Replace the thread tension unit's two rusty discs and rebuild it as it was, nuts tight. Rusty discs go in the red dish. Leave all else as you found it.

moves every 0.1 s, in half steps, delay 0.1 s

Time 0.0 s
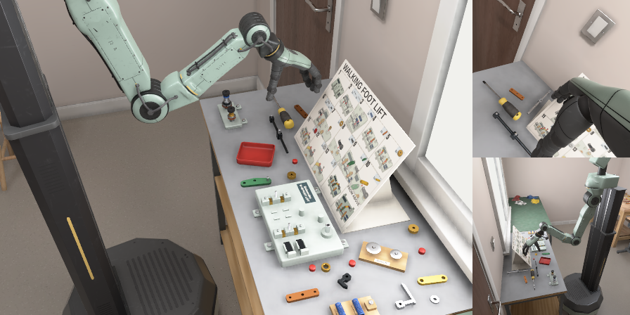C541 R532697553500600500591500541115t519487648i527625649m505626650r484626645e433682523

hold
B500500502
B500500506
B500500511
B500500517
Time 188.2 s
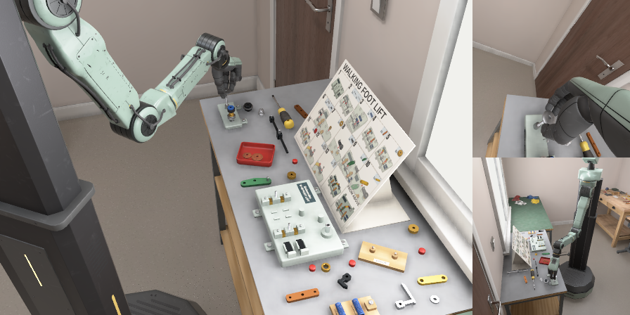C541 R482723598501600503537497593028t520532648i530580650m509579650r487550571e428678496

R500508500
R500506500
R500504500
hold
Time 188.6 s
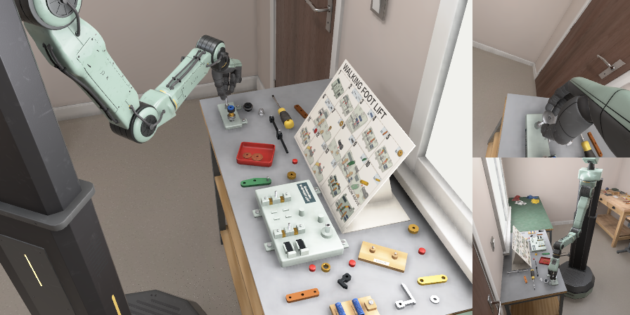C541 R482725598501600503537497593028t520532648i530580650m509579650r487550571e428678496

hold
hold
R500512500
R500524500
R500530500
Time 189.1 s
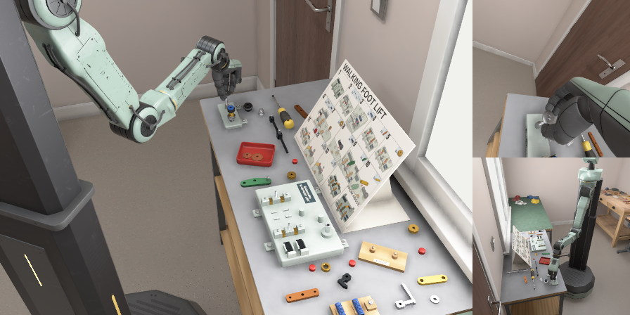C541 R482727598501600502537497593028t520532648i530580650m509579650r487550571e427678495

R500530500
R500532500
R500530500500498500500t500504500i500498500
R500524500t500501500i500499500m500499500
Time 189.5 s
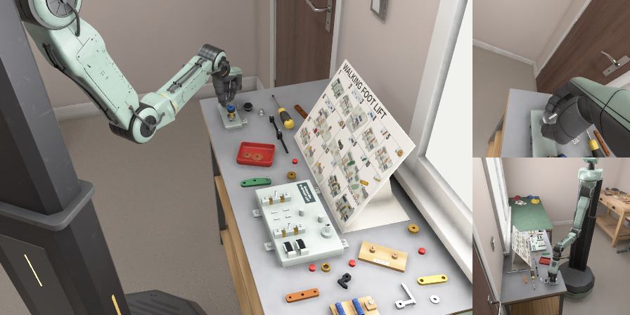C541 R482734598501600502537497593029t520532648i530580650m509579650r487550571e427678495

R500516500500500500500t500500499i500501500m500501500
Rt500500499
Rt500499500i500501500m500501500
Ri500501500m500501500
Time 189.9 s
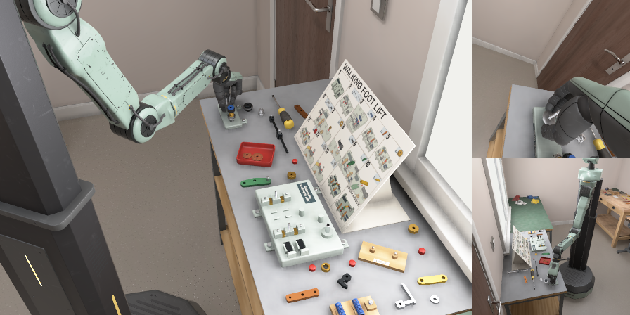C541 R482737598501600502536498593031t520531648i531581650m509581650r487550571e427678495

R500500500t500497500i500503500m500503500
Rt500496500i500505500m500506500r500499503
R500498500r500499505
R500482500r500499506
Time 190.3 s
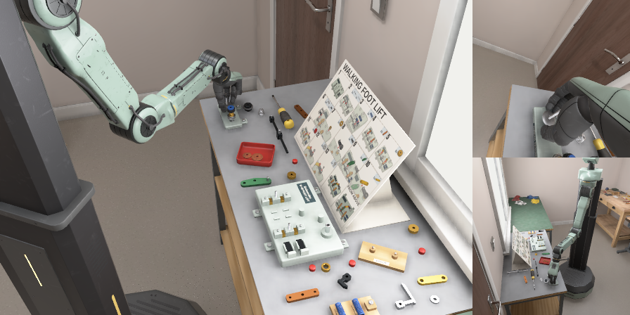C541 R482737598501600502536498593039t519527648i531585650m509585650r487550572e427678495

R500464500r500499505
R500450500r500499504
R502442501
R509440499
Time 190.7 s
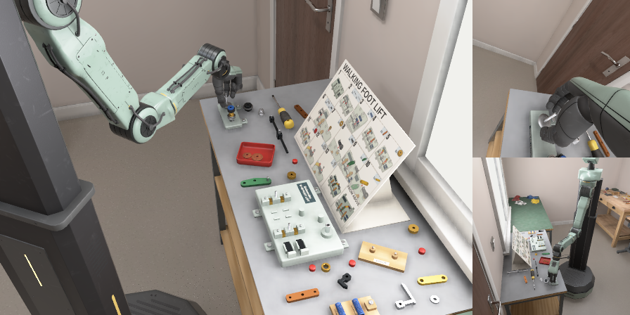C541 R482728598501600502536497593041t519526649i531586650m509587650r487548579e428678496

R520446499
R548466498
R574488497
R579510497
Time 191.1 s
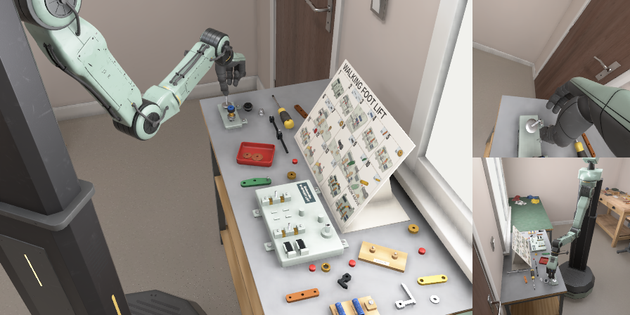C541 R490719598501600502536497593041t519526649i531586650m509587650r487548579e433675499

R563526497
R536544497
R509556499
R500550500
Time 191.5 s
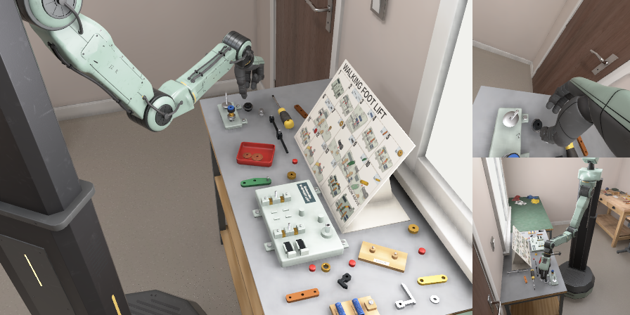C541 R501726597500600502536498593042t519526649i531586650m509587650r487548579e438673501

R498536499
R500518500
hold
hold
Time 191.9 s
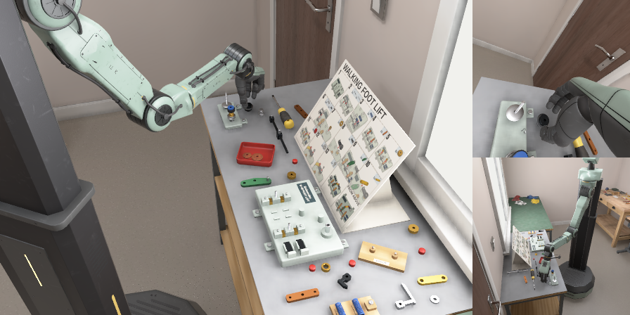C541 R501733597501600502536498593042t519526649i531586650m509587650r487548579e438673501

hold
hold
hold
R499516502
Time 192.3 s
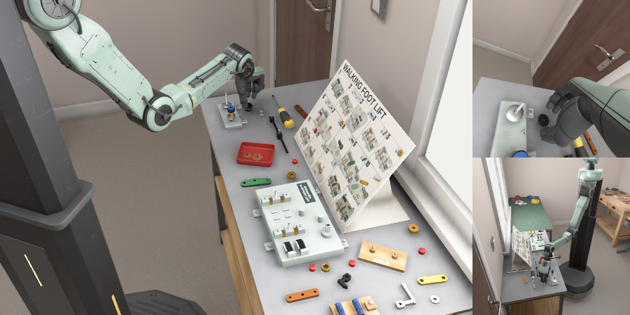C541 R501732597501600502536498593042t519526649i531586650m509587650r487548579e438673501

R497530503t500501500i500498500m500497499
R497532503t500502500i500499500m500498499
R499526502t500505499i500498499m500497499r500501497
R500516500t500502500i500498500m500499500r500501500
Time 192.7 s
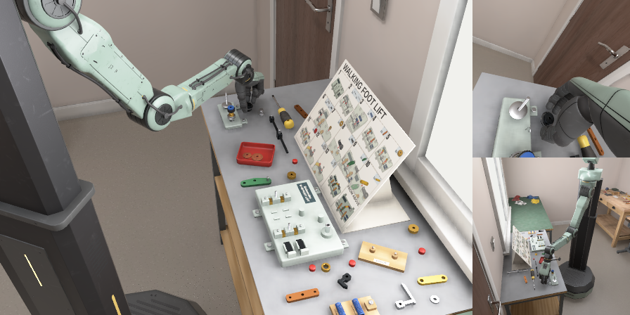C541 R500739598501600502536498593038t519528648i531585650m509585649r487548579e438673501

Rt500502500
Rt500503500i500498500m500499500r500500498
Rt500501500i500499500m500498500r500499501
Rt500503500i500496500m500496500
Rt500503500m500496500
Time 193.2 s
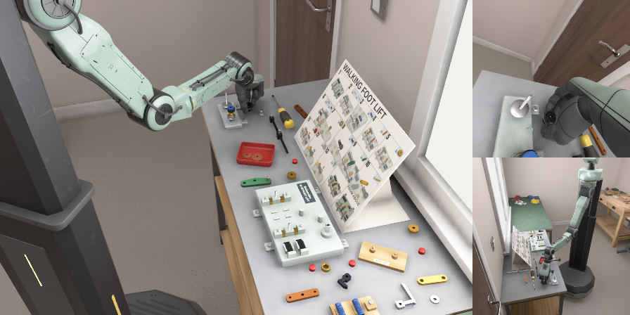C541 R500739598501600502536498593032t520531648i531582650m509582650r487548579e438673501

Ri500496500m500495500
Rt500499500i500501500m499500500
Rt500503499i500499499m500499499r500501499
Rt500505499m500499499r500500497
Ri500498499r500500496
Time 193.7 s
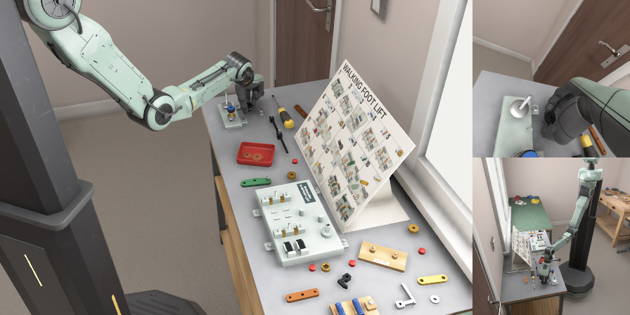C541 R500739598501600502536498593030t520531648i531580649m508581650r487548579e438673501

Ri500498500
Rr500500496
Rm500498499
R500496500r500501497
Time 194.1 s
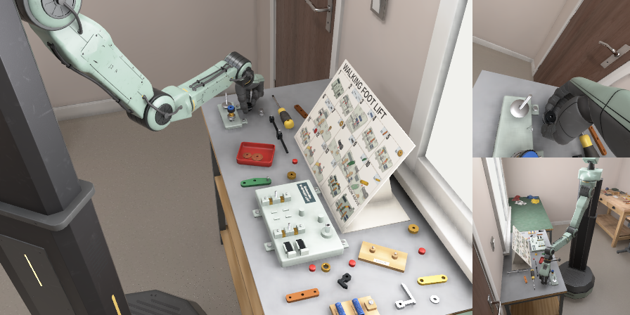C541 R500739598501600502536498593030t519532648i531580650m508581650r487548574e438673501

R500482500
R500464500
R500448500m500498500r500501499
R500440500
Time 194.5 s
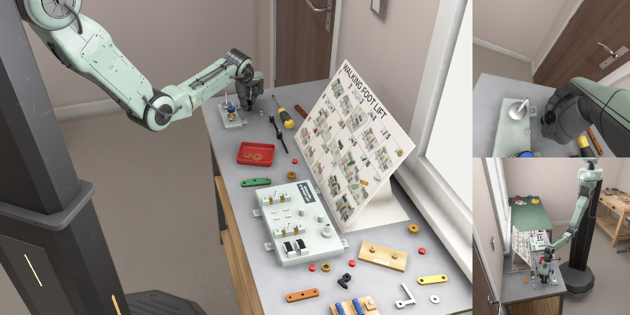C541 R500734598501600502536497593029t519532648i531580650m508581649r487549572e438673501

R500436500
R494438500
R467454502
R439474502
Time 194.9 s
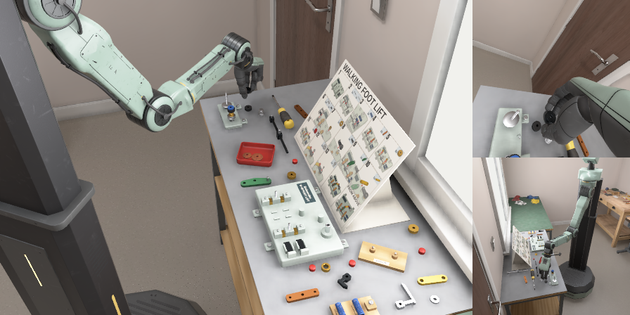C541 R499721598501600503536497593030t519532648i531580650m508581650r487550572e436674500

R424492502
R424502502
R448514501
R474522500
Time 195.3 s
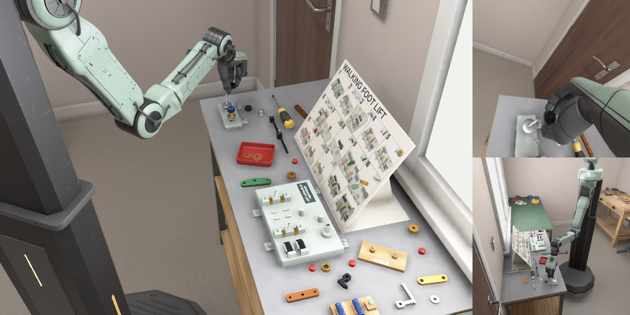C541 R484719598501600502536497593030t519532648i531580650m508581650r487550572e428678497

R494518500
hold
R500500500
hold
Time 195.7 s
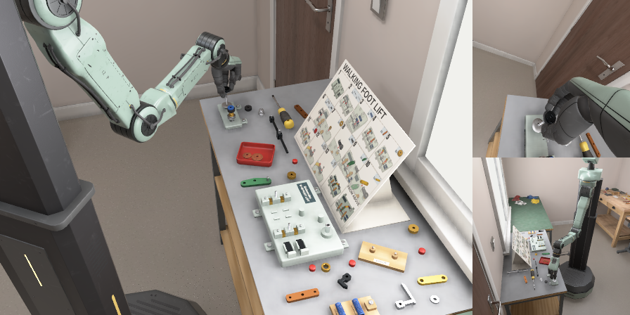C541 R482722598501600502536498593030t519532648i531580650m508581650r487550572e428678496

hold
hold
R502502501
R502506501
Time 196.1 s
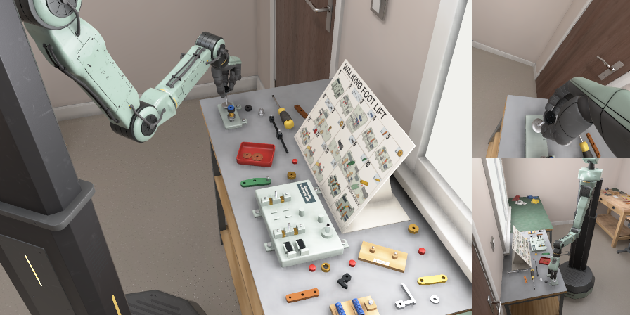C541 R482722598501600502536498593030t519532648i531580650m508581650r487550572e428678496

R501506498
R501506498t502504499m500497499
R500508500
R500508500
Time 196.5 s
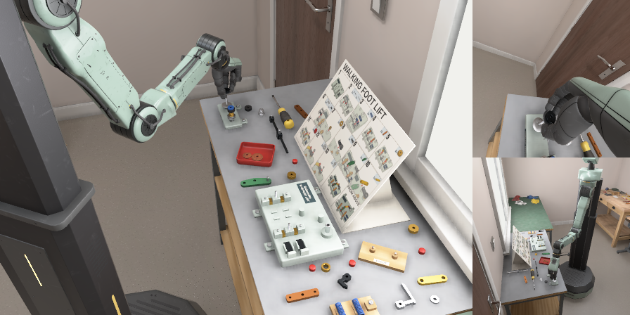C541 R482724598501600502536498593029t520532648i531580650m508581650r487550572e428678496

hold
R498502499
hold
Rt499504500i499497500
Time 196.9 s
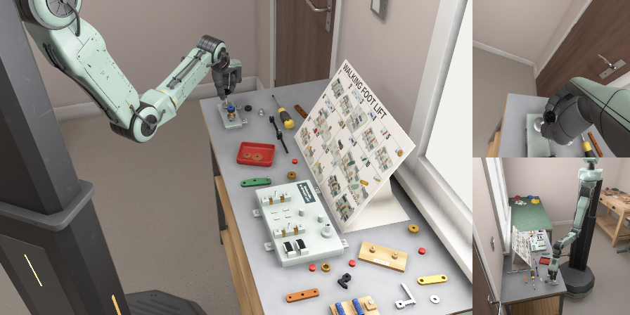C541 R482725598501600502536498593029t521532648i531580650m508580650r487550572e428678496

R500502500
R500514500
R500528500
R500536500
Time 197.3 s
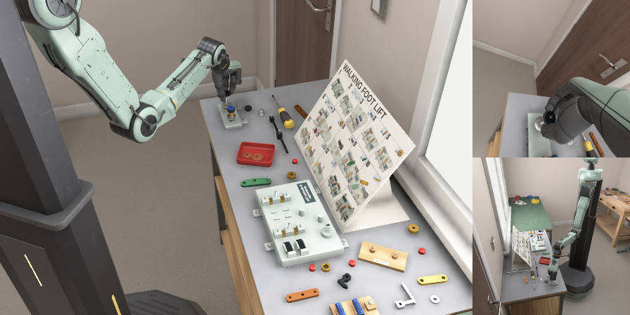C541 R482728598501600502536498593029t520531649i530579650m508580650r487550572e428678496

R500538500t500504499i500499499m500499500
R500532500t500501500i500499500
R500522500t500499500i500501500m500501500
R500512500
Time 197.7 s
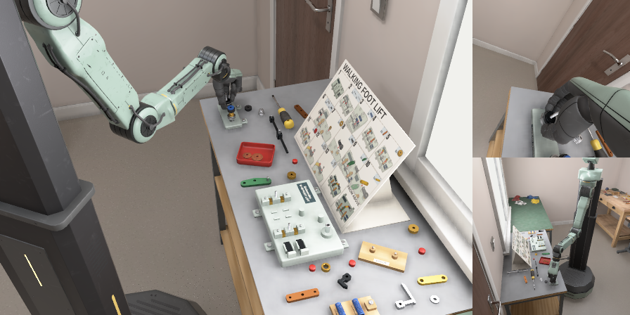C541 R482735598501600502536498593031t519531649i531580650m508581650r487550572e427678495

Rt500499500i500501500m500501500
Rt500499500i500501500m500501500
Rt500497500i500503500m500503500
Rt500495500i500506500m500506500r500499502
Rt500496500m500504500r500499505
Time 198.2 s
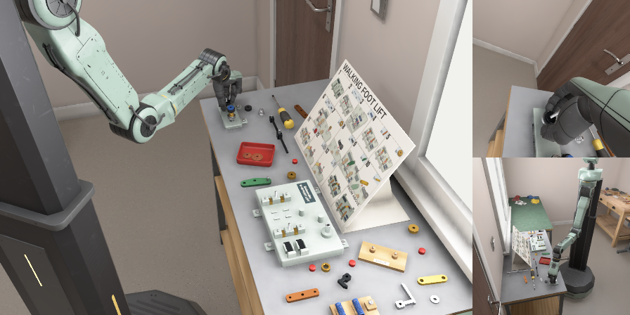C541 R482736598501600502536498593037t519527649i531584650m508584650r487550572e427678495

R500486500r500499506
R500468500r500499505
R500452500r500500503
R500442500t500503500i500498500m500499500r500500502
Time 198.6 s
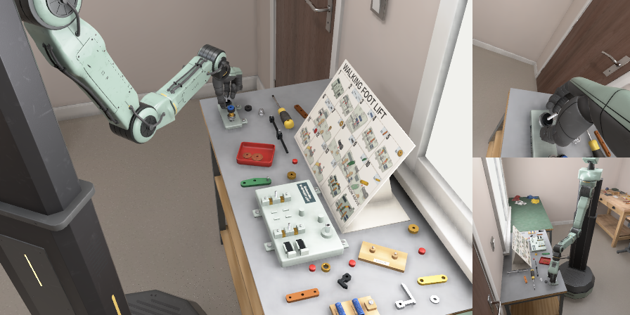C541 R482729598501600502536497593042t519525649i531587650m509587650r487548578e427678495

R510442497t500506500i500495500m500496500
R524448494t500506500i500494500m500495500
R549466489t500506500i500494500m500495500
R578486483i500496500m500495500
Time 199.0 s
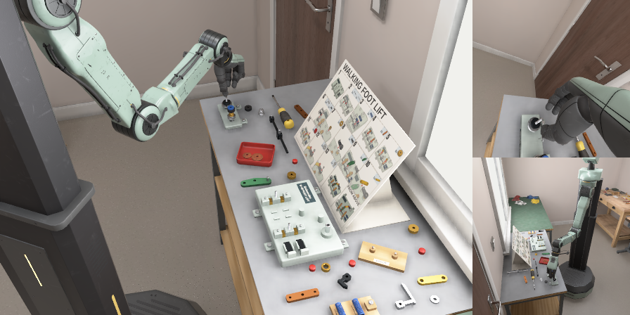C541 R487719597501600502536497593031t519532649i531581650m508582650r487549579e431677497

R594500479t500504499i500497499m500498499r500500499
R599502479t500500499i500499500m500499500r499500500
R583512481r500500501
R559528487t500499500m500499500r500500501
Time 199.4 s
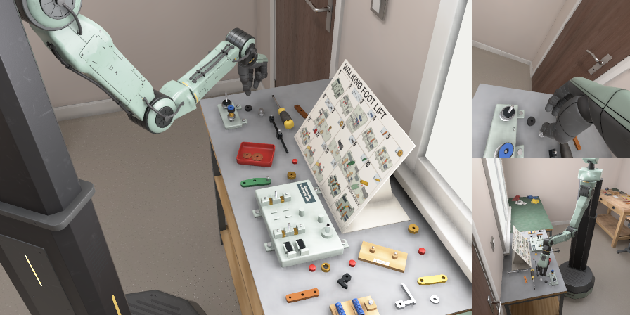C541 R508719592500600502536498593026t519534648i531579650m508580650r486549579e441673500

R533546492m500499500
R512558496
R500556500
R497544501
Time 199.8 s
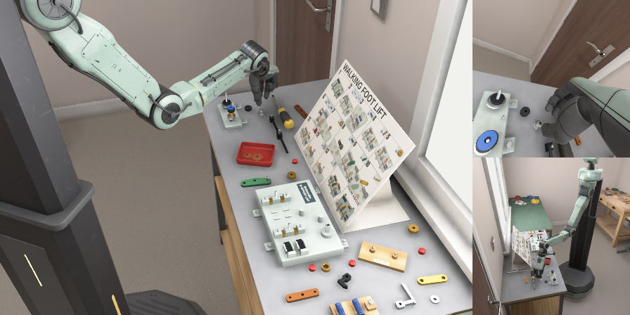C541 R512731591500600502536498593026t519534648i531579650m508579650r487549580e444671500

R497524501
R498508499
hold
hold
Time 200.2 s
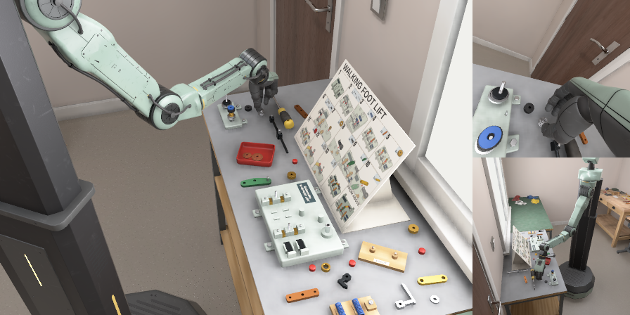C541 R512734591501600502536498593026t519534648i531579650m508579650r487549580e443672500

hold
R502514501
R502528501i500497499m500499500
R500530500500502500500t500503500m500497500
R500526500m500499500r500500499
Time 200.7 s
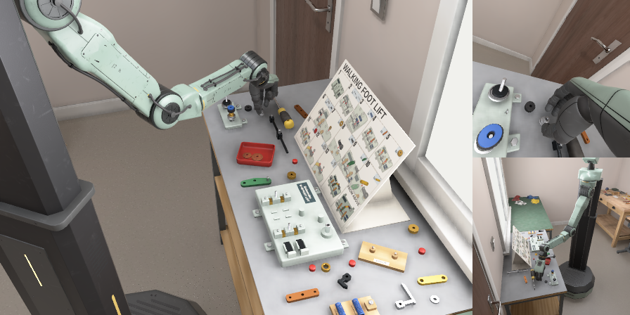C541 R512738591501600502536498593025t519534648i531577650m508578650r487549580e444671501

R498516499t500500501i500500501m500499500r500499500
Rt500501500i500499500m500499500r500499500
Rt500502500m500498500r500500499
R500500500t500505499m500497499r500500497
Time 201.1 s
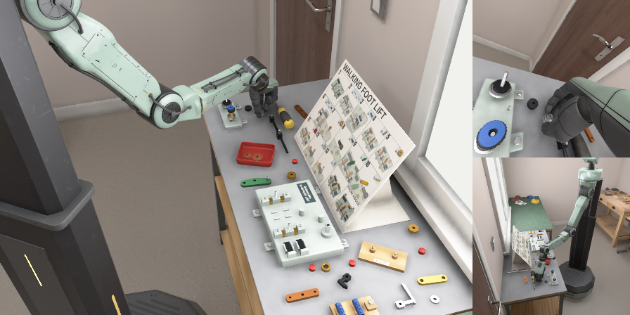C541 R512741591501600502537498593020t520536649i531575650m508576650r487548580e444671501

Ri500499500r500500496
Ri500499500m500498499r500500496
Rt500502499r500500496
Rt500500501m500499501r500500504
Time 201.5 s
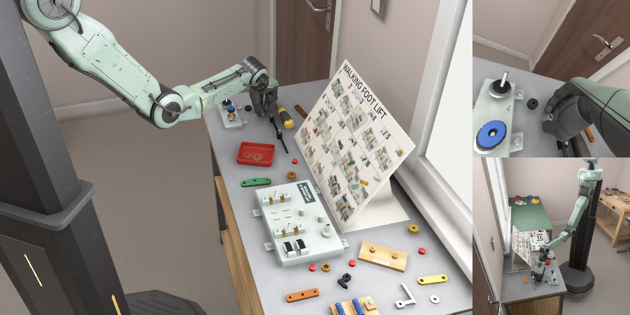C541 R512741591501600502537498593014t520540648i531574649m508573649r487548575e444671501

Rt500501501i500497500m500497501
Rt500501501
Rt500504500i500497500m500496500
Rt500499500i500496500m499500500
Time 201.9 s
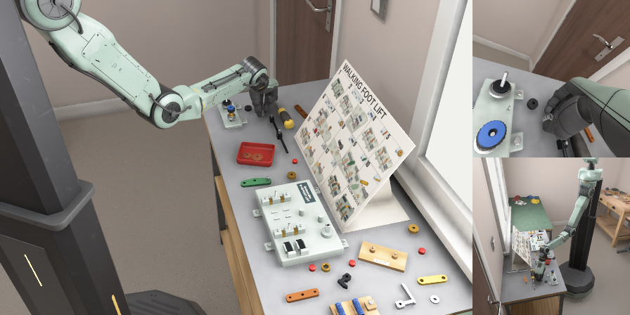C541 R512741591501600502537498593012t520540649i531571650m508571650r487548580e444671501

Rt500502499i500501500m500499499
Rt500506499i500499500m500498499r500501498
Rt501505499i500501500r500500497
Rt500504499r500500496
Ri499499499r500500496
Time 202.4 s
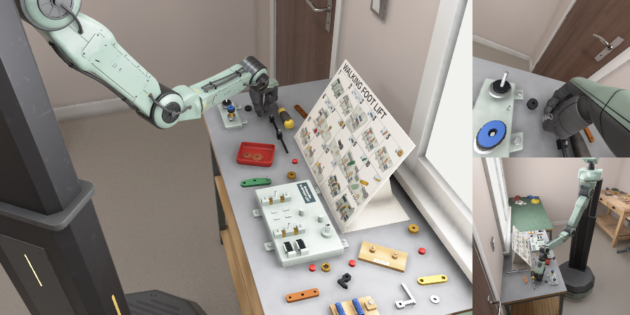C541 R512740591501600502537498593011t520542649i531572650m508571650r487548577e444671501

hold
Rr500501498
hold
R500498500
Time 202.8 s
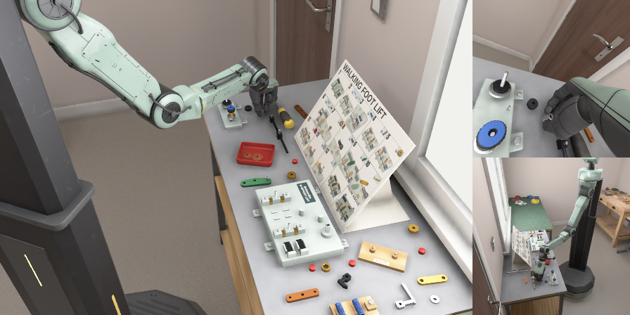C541 R512741591501600502537498593011t520542649i530572649m508571650r487549574e444671501

R500482500
R500462500r500500499
R500446500
R500438500
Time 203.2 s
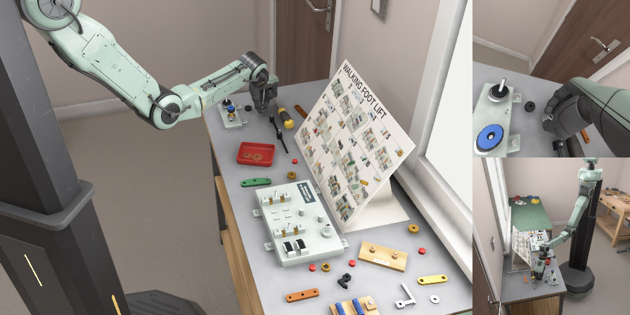C541 R512733591501600502537497593011t520542649i530572649m508571650r487549573e443672500

R499434502t500504499
R497434503m500497499r500501499
R476448506
R451466511
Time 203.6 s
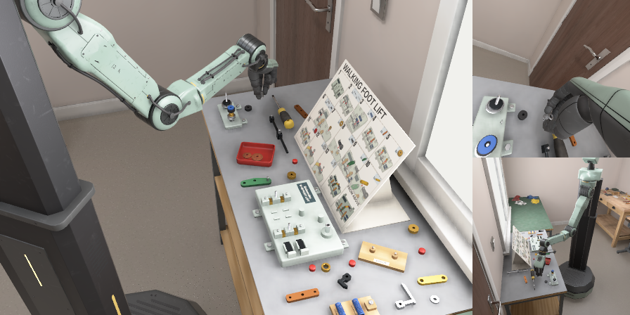C541 R510720592501600503537497593011t520542649i530572649m508571650r487550572e442672500

R421482516
R403492522
R403498522
R415502518
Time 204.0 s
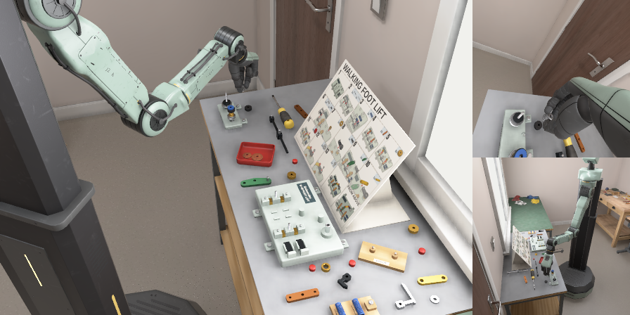C541 R491717596502600502537497593011t520542649i530572649m508571650r487550572e432676498

R442508511
R467514506
R488510504
hold
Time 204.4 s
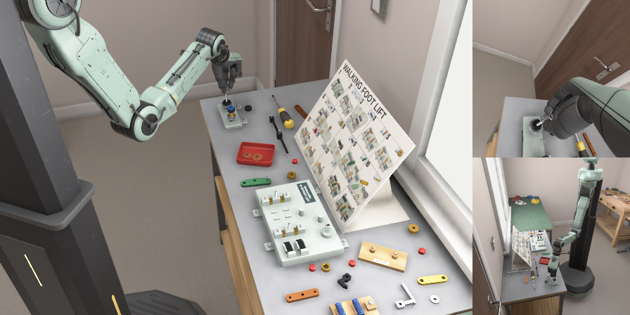C541 R482719598501600502537498593011t520542649i530572649m508571650r487550572e428678496

R500500500
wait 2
R498502499502498501500
R498506499
R499508497
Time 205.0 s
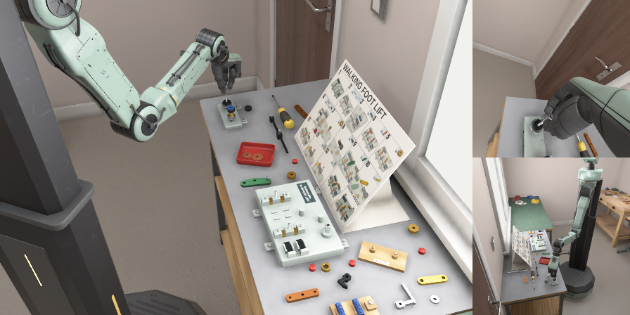C541 R482720598501600503536497593011t520542649i530572649m508571650r487550572e428678496

R499508497
R500508500
R500508500
hold
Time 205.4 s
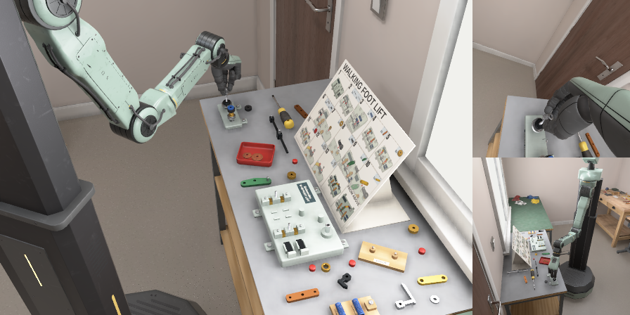C541 R482721598501600503536497593011t520542649i530572649m508571650r487550572e428678496

hold
hold
hold
R498512499t500502499i500499500
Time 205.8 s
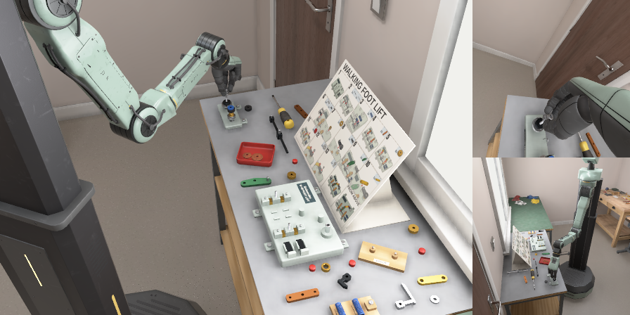C541 R482722598501600503536497593011t519542648i530572649m508571650r487550572e428678495

R500524500
R499530502t500503499r500500501
R500530500t500502500
R498524499t500501500i500499500m500499500r500499500
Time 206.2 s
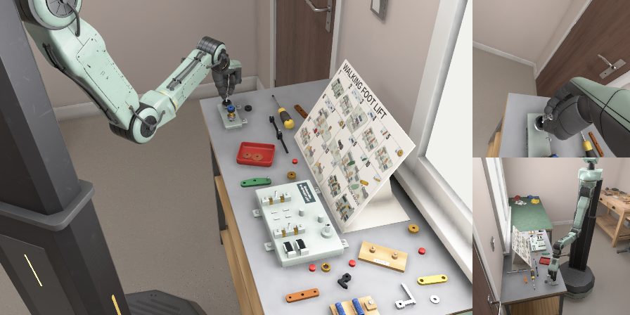C541 R482727598501600503536497593011t519541648i530572650m508571650r487550572e427678495

R498516499t501500500i500501500m500501500r500500499
Rt500499500m500501500
Ri500502500m500502500
Rt500499500i500502500
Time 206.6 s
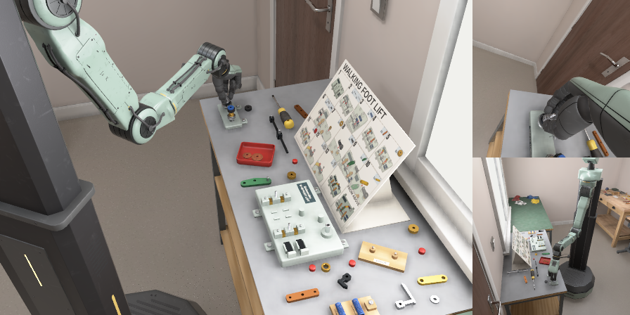C541 R482730598501600503536497593013t519540649i530573650m508572650r487550572e427679495

Rt500497500i500504500m500504500
Rt500495500i500505500m500506500r500499503
R500496500t500495500i500503500m500505500r500499505
R500480500r500499506
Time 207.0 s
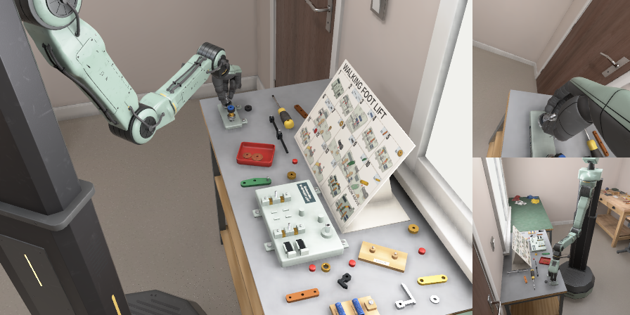C541 R482730598501600503536497593021t519537649i531577650m508577650r487550573e427679495

R501464498r500499505
R501450496
R504450484t500498500i500502500m500501499
R512466458r500500501
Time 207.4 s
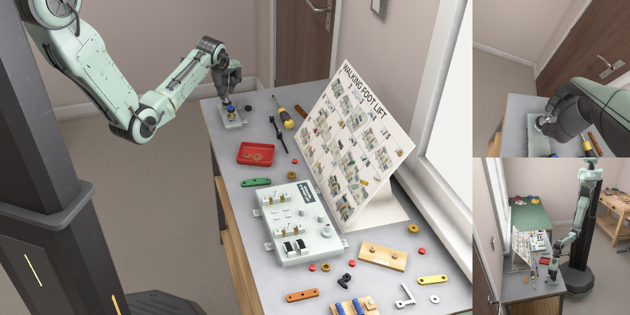C541 R482721597501600503536497593024t519535649i531578650m509579650r487548579e427679494

R518488434m500501500
R517498425
R516504433
R511514457
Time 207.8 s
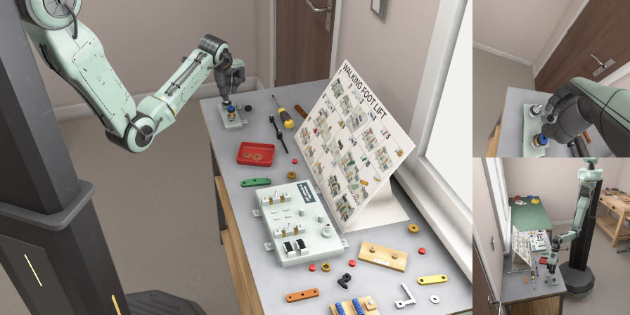C541 R485718583501600504536496593028t519533649i531580650m509580650r487548580e425681486

R505520481
R502512494
hold
hold
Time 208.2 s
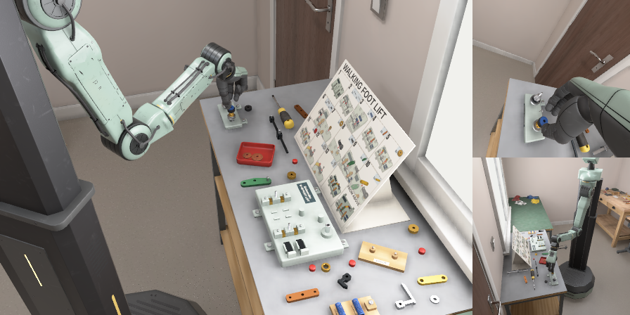C541 R486721579501600503536497593028t519533649i531580650m509580650r487548580e424682484

hold
hold
R499514502
R499526502498500499500t501502500m500498500
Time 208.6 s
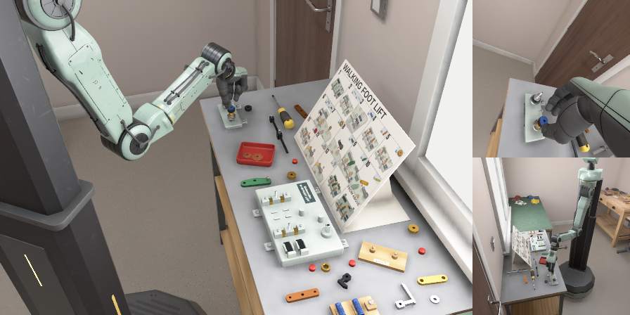C541 R486721579501600503536497593028t519533649i531580650m509580650r487548580e424682484

R498530499t501501500i500501500m500499500
R500524500t501505499i500499500m500498499r500500498
R498514499t500501500i500500501m500498500r500500501
Rt500499500i500499500m499500500r500500501
